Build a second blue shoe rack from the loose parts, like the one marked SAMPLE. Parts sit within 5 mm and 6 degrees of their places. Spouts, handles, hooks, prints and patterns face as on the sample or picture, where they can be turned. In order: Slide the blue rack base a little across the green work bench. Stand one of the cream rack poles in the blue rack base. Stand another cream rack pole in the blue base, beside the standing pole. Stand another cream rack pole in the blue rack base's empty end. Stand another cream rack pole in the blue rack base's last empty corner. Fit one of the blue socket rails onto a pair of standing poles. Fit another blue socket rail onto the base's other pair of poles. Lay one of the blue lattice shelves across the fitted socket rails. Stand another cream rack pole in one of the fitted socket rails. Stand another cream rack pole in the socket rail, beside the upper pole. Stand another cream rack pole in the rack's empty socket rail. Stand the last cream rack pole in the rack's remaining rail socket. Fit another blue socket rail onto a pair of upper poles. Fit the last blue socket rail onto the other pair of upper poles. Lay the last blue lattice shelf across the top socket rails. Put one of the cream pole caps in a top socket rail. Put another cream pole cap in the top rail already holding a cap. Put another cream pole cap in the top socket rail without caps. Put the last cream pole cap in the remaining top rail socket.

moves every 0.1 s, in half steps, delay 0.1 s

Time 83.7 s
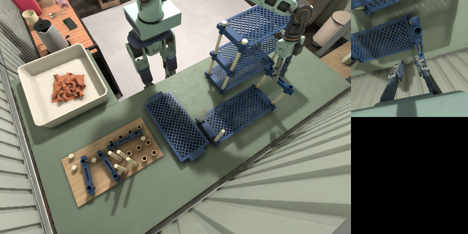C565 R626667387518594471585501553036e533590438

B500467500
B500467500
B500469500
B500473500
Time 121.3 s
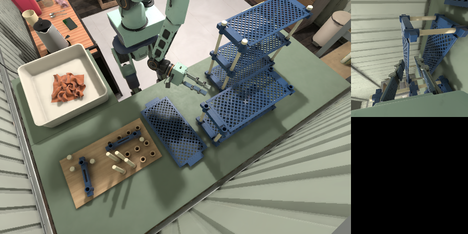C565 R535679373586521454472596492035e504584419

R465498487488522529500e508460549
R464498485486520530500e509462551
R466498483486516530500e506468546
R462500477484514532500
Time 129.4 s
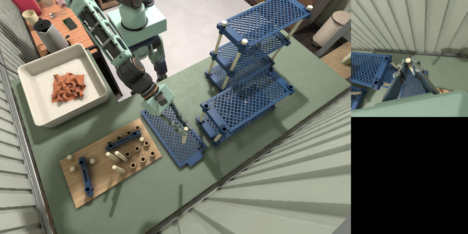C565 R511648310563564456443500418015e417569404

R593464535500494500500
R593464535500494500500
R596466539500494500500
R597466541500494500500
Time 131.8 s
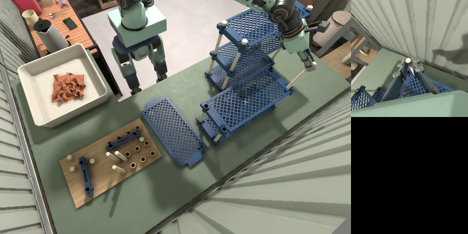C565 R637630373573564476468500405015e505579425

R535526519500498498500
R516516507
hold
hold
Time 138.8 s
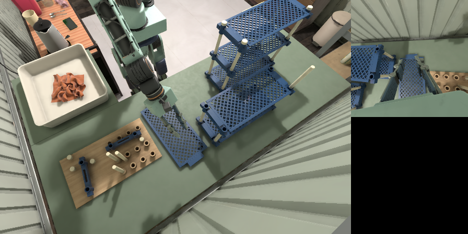C565 R501660311546581462433503426035e431563406

R405520455503510505500
R405520457503510504500
R400522454503508504500
R405520455503508504500
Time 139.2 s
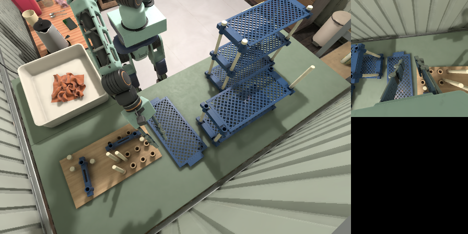C565 R480664301540583461428502430035e423568403

R403520455503510505500e470536482
R405520457501510506500
R403522455501508506500
R403524455503508504500
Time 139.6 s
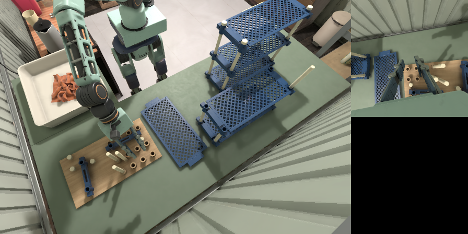C565 R461668293536585461425502434035e416576399

R407528456503508504500
R414530459501506504500
R438532470
R466532485
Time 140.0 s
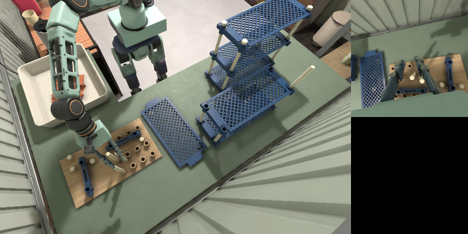C565 R438675282531587461421501439035e412588393

R486520493
hold
hold
hold
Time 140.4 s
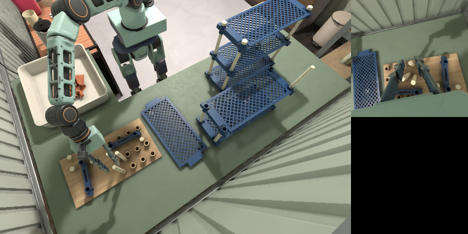C565 R433679280531587460421500439035e411593392

hold
hold
R500516500
R502534500
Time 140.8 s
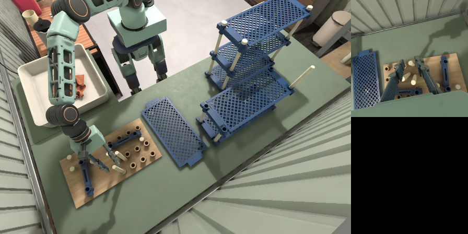C565 R433679280530587460421500439035e411593392

R502548500
R502550500
R500536500
R500520500500502500500
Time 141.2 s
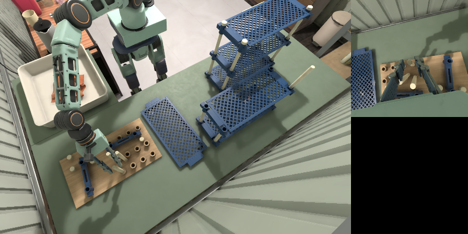C565 R434689280530587460421500439035e411598390

hold
R500502500
hold
R498500500500500500465
hold
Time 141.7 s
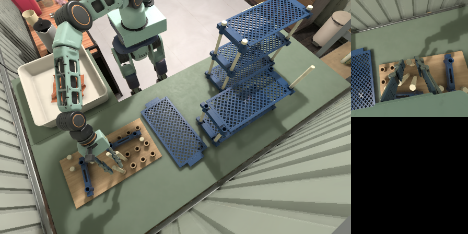C565 R433691280530587460420500440035e411599390

R500500500
hold
hold
hold
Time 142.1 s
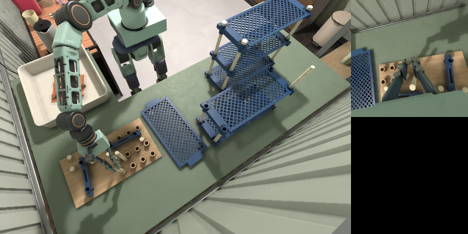C565 R433691280530587460420500440016e411599390

hold
hold
R500484500
R500466500
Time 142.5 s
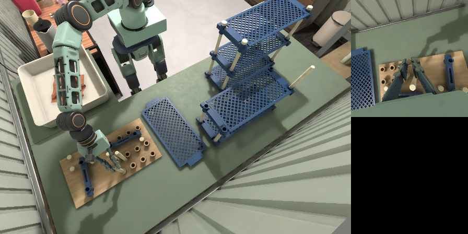C565 R433691280530587460420500440015e411599390

R503448504
R512438508
R537434521
R562440534
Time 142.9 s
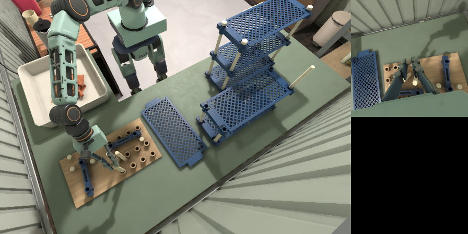C565 R435679281530587460420500440015e411592392

R579446543500498500500
R584452548
R586458549502498500500
R588460549
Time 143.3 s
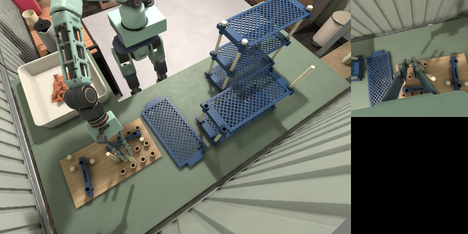C565 R452667291530586460421499439015e417576399

R588460549
R586460549502498500500
R588460551
R586462549500498500500e533462532
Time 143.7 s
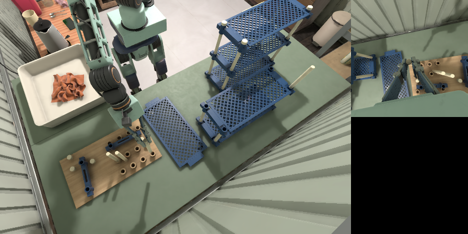C565 R472658302530587460421500439015e426564406

R586460547e533466532
R588458549500498498500e542466532
R588460551
R588460551502498500500
